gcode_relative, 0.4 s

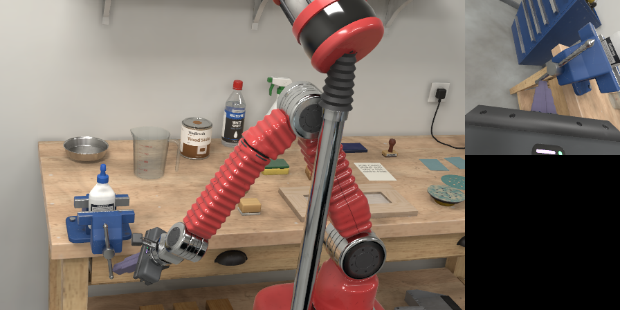R 212 541 -2, 64 44 -63, 77 -36 53, 0. Camera -1316 816 999, 87 -31 -39, -29 -95 11

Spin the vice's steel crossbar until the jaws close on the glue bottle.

G91 G1 X2.2 Y74.9 Z30.4
